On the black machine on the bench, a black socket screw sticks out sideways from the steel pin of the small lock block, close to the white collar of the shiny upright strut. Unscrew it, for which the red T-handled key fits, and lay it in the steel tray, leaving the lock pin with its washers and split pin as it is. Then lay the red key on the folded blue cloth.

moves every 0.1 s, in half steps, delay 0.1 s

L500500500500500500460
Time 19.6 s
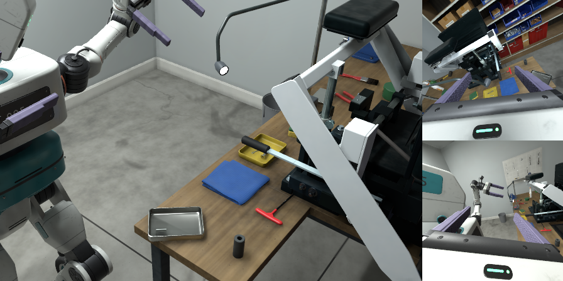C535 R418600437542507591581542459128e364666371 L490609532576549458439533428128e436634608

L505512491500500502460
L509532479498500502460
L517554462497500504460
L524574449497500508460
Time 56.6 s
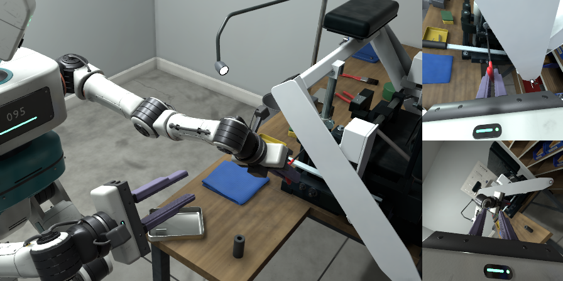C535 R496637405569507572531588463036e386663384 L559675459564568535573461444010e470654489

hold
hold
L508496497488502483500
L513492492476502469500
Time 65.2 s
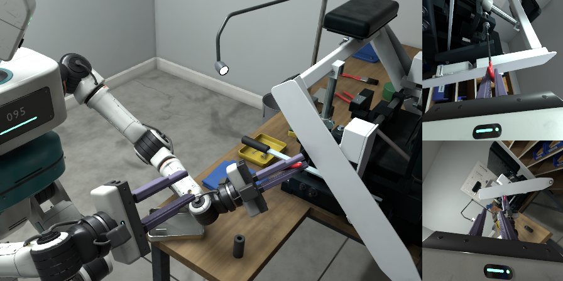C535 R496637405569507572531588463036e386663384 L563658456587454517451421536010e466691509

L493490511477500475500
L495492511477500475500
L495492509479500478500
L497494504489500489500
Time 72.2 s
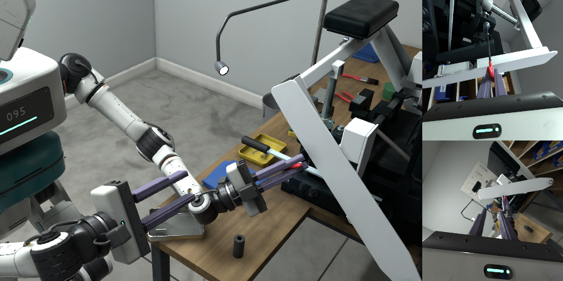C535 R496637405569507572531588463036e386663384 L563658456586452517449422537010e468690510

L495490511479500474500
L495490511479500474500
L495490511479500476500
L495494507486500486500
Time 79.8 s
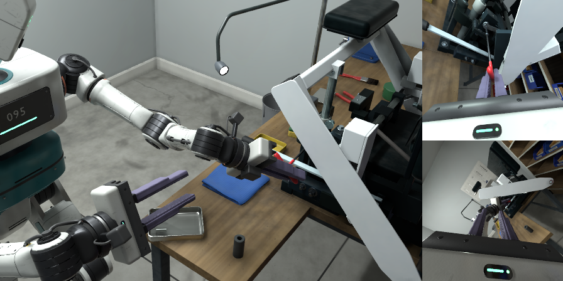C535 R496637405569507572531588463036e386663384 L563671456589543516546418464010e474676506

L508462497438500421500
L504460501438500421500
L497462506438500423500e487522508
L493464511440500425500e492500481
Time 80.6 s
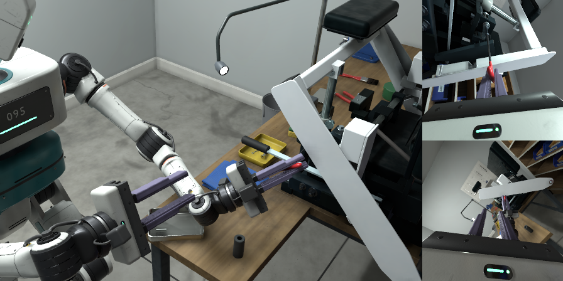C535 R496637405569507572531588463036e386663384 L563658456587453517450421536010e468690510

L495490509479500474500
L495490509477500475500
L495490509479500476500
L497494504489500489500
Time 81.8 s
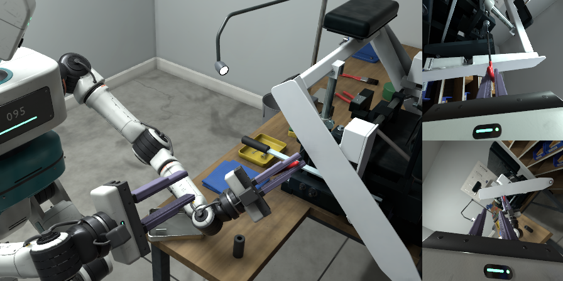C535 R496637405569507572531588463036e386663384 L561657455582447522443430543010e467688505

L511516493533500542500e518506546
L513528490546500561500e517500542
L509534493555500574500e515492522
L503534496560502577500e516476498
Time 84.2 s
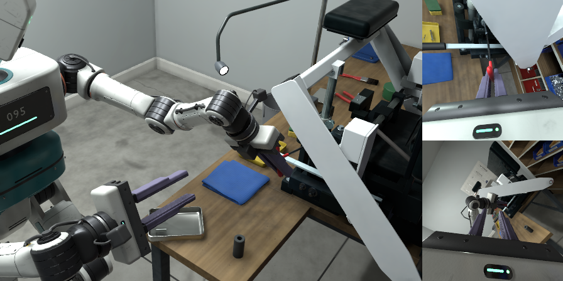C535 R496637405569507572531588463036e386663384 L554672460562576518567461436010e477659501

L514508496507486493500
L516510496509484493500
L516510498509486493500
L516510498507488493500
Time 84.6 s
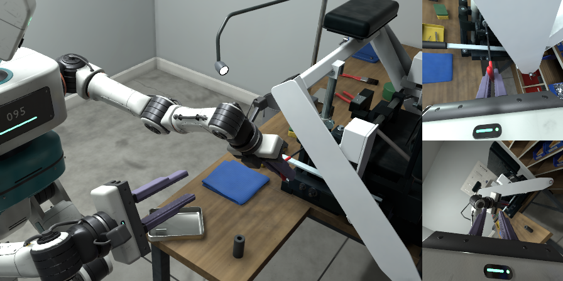C535 R496637405569507572531588463036e386663384 L557674459562573528571462441010e474655496

L514508498505490493500
hold
hold
L502500502500500500500
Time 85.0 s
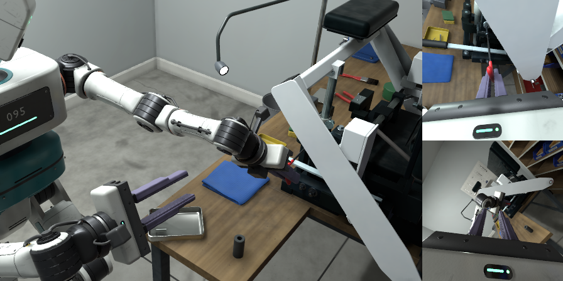C535 R496637405569507572531588463036e386663384 L559675459563569536574462444010e471651491

hold
hold
L508496497488502485500
L511494493478502472500
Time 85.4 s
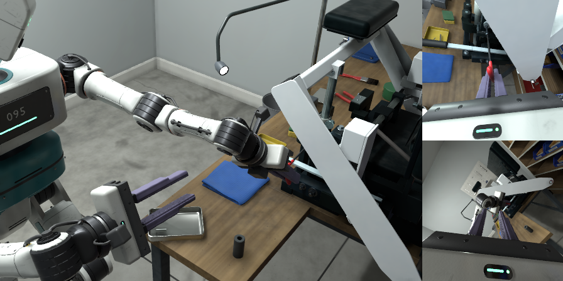C535 R496637405569507572531588463036e386663384 L559675459563569536574461445010e471650490

L513492494476502467500
L513490492474502465500
L515484490464502454500
L519476488452502437500
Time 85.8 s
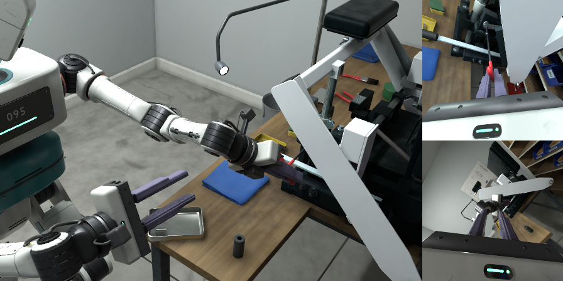C535 R496637405569507572531588463036e386663384 L561674457578558525562437453010e475665500

L517468490442502424500
L513464492438502421500
L508462497438500421500
L502460502438500421500
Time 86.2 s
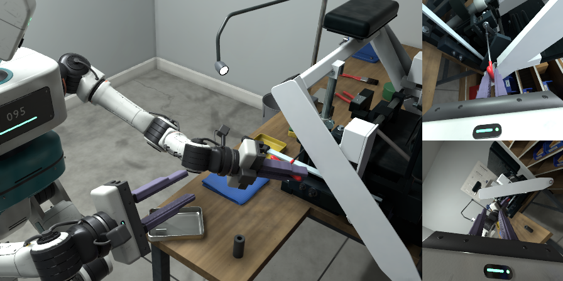C535 R496637405569507572531588463036e386663384 L564669455596524511526406479010e473684514

L497462506438500421500
L493464511440500423500
L489470511448500434500
L491480511462502454500
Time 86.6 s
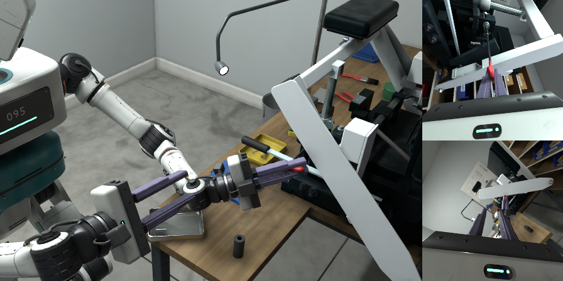C535 R496637405569507572531588463036e386663384 L564660455593465513463411526010e469691514

L493486509474502469500
L495488509479500474500
L495490509479500474500
L495490509479500474500
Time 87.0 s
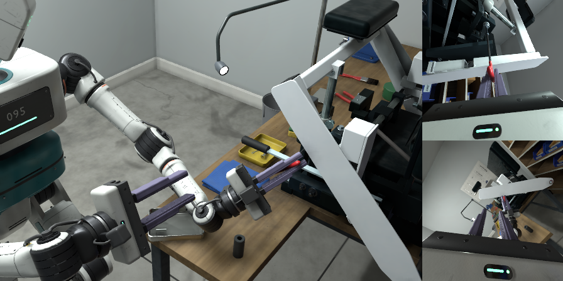C535 R496637405569507572531588463036e386663384 L562657457580445522441432543010e467687505

L495492509481500478500
L497494504
L498496498498502500500
L495498495
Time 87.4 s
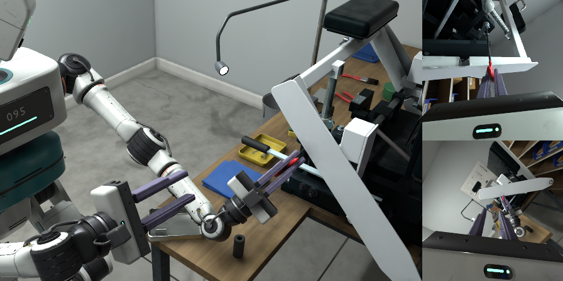C535 R496637405569507572531588463036e386663384 L561656458572436528432446550010e465680494

L493500489502500504500
L496504484510500515500
L502508488519500526500
L510512497524500529500
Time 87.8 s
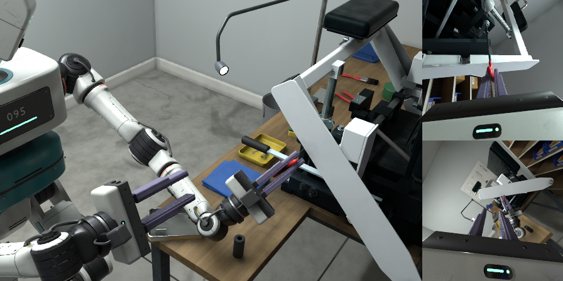C535 R496637405569507572531588463036e386663384 L560656456576440526436440549010e466684498

L509510495524500529500e513522553
L509510493524500531500e516508544
L511518493536500546500e518502548
L513530492548500565500e517498542
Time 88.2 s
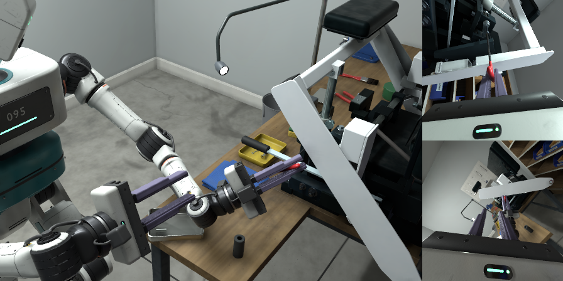C535 R496637405569507572531588463036e386663384 L562658455588456517453420536010e469689510

L509534493557500574500e517488524
L501534496560502579500e518472498
L494536501563506585500e520452479
L481532506561514589500e520438463
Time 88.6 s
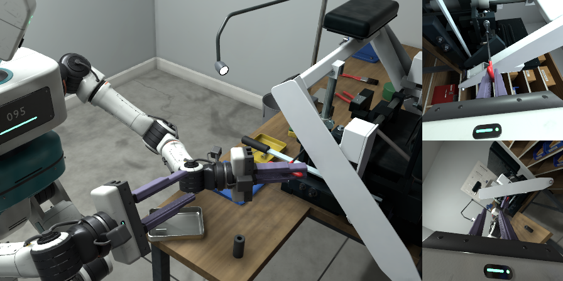C535 R496637405569507572531588463036e386663384 L564664453600495508494400504010e472686516

L469528512561520589500e518424453
L462522517561526587500
L464514519553524574500
L472506516539518554500
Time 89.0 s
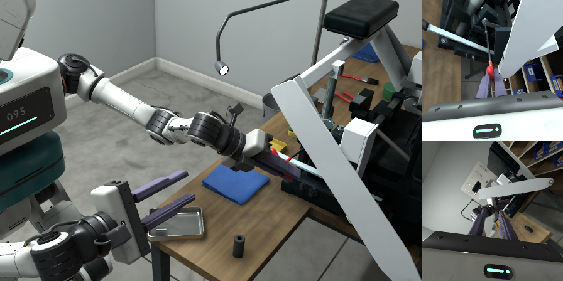C535 R496637405569507572531588463036e386663384 L558671456580560510557432453010e477670507

L485504512526512531500
L497502508512504513500
L503502506
L500502504
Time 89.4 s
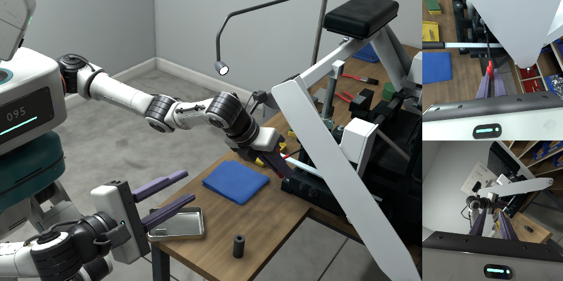C535 R496637405569507572531588463036e386663384 L554672459562577518567461436010e477658501

L499504504
L499504504
hold
L500498502
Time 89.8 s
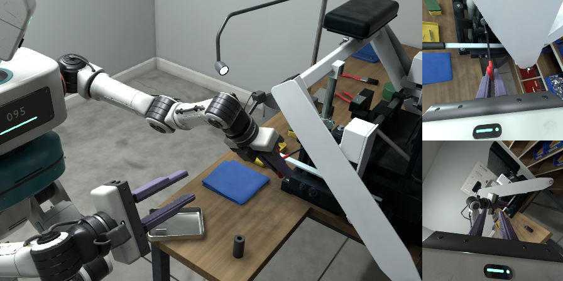C535 R496637405569507572531588463036e386663384 L554672459562576518566461436010e477659502

L500494502
L500492502
L500496502
L500500504502498498500
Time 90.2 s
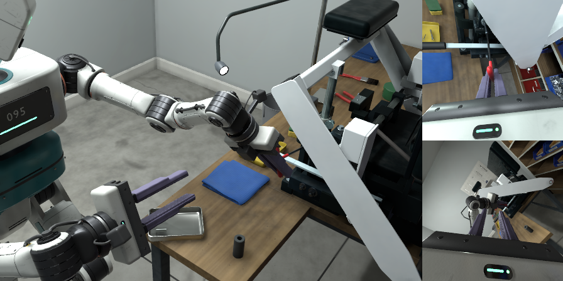C535 R496637405569507572531588463036e386663384 L554672460562577518567461437010e477658502

L502504502505494495500
L508506499507490495500
L514508496507486493500
L516510496509484493500
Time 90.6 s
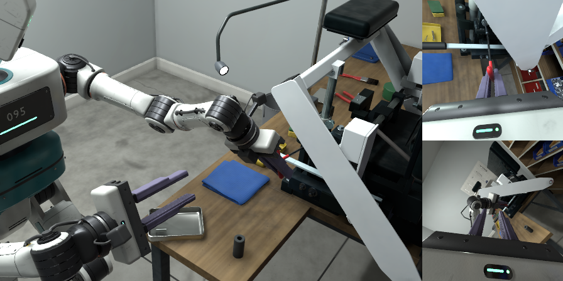C535 R496637405569507572531588463036e386663384 L555673460562575522568462438010e476657500

L518510498509486493500
L516510498507488493500
L512506499505490493500
hold
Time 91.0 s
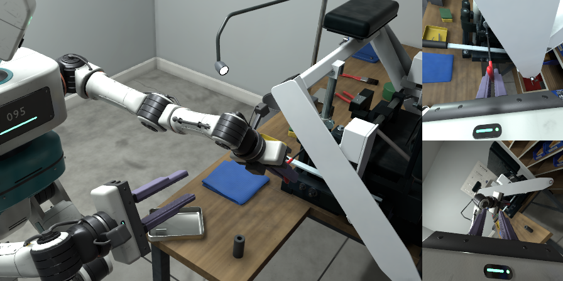C535 R496637405569507572531588463036e386663384 L558675459563570534573462443010e472651493

L502500502
hold
hold
L508498497490502487500
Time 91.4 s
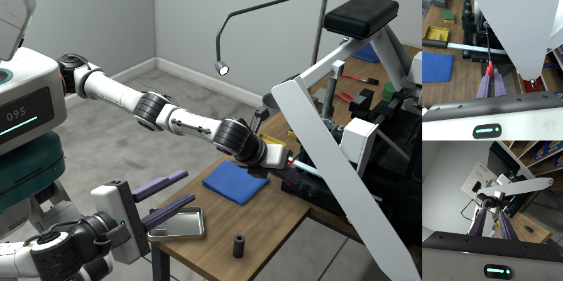C535 R496637405569507572531588463036e386663384 L559675459563569536574461445010e471650491

L513494492478502472500
L513492492475502465500
L513490492474502465500
L515484490464502454500
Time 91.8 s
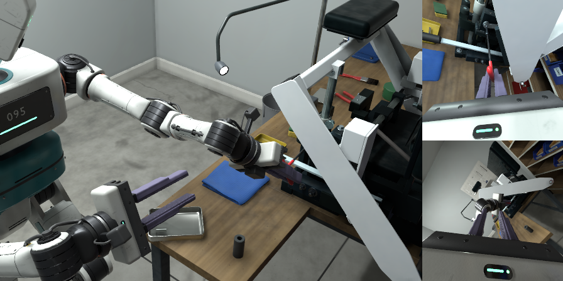C535 R496637405569507572531588463036e386663384 L561674458574561528566444450010e475661498

L519476488452502437500
L519468490442502424500
L513464492438500421500
L508462497438500421500
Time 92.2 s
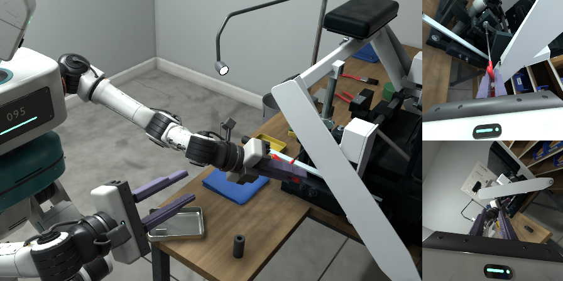C535 R496637405569507572531588463036e386663384 L564670455594531512533409474010e475679512

L502460502438500421500
L497460506438500421500
L493464511440500423500e487506473
L489470511448500434500
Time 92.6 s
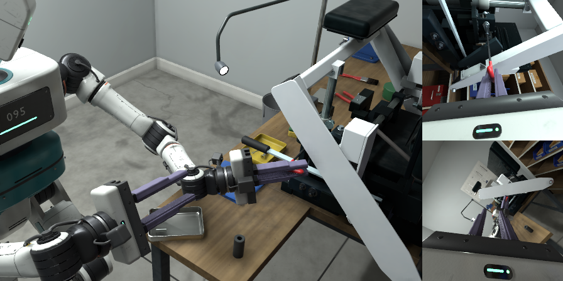C535 R496637405569507572531588463036e386663384 L564662455597478510476404517010e471689517

L491478511462500454500
L493486509474500469500
L493490509479500474500
L493490509481500476500
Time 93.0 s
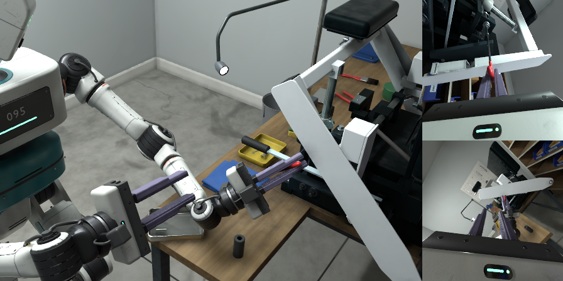C535 R496637405569507572531588463036e386663384 L562657456583448520444428541010e469687508

L495490509479500476500
L495492509481500478500
L497494504
L498496498498500500500
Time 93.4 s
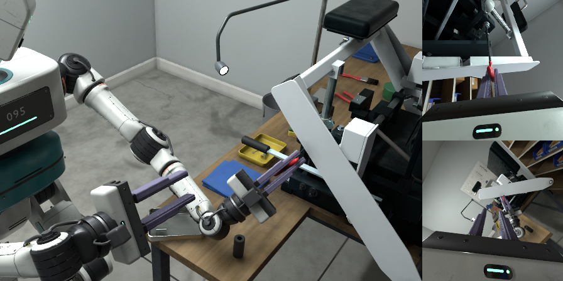C535 R496637405569507572531588463036e386663384 L561656457573437528433445550010e466681496

L495498495
L493500489502500502500
L496504486510500513500
L500506484517500526500
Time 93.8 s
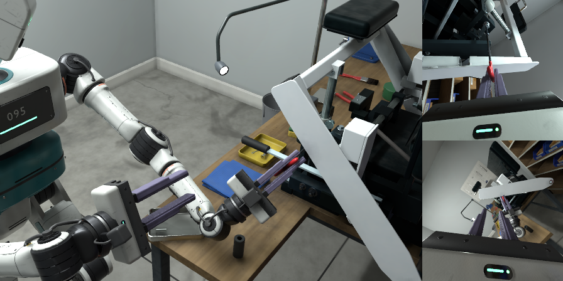C535 R496637405569507572531588463036e386663384 L561656457573438528433444550010e466681496

L505510489522500530500
L509512493526500529500
L509512493526500531500e512514547
L511518493534500544500e516508548
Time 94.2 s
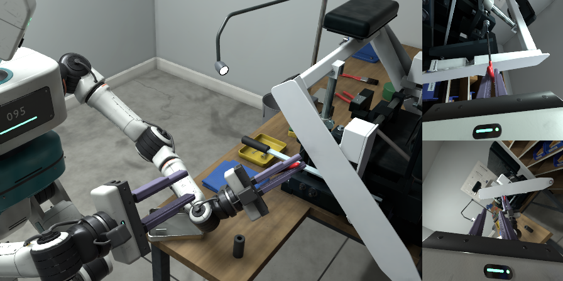C535 R496637405569507572531588463036e386663384 L561658455585451519447425539010e468688508

L511528493546500561500e515504542
L509534493555500574500e513492525
L505536495562500579500e516472496
L498538500565502583500e519452473
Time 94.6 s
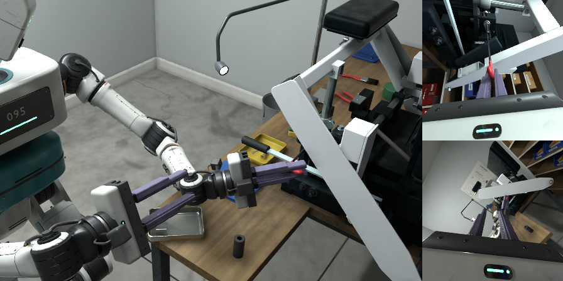C535 R496637405569507572531588463036e386663384 L564663453599487509486402511010e471688516

L486538504563508587500
L475532509561514589500
L464522517559522589500
L458512521550526578500
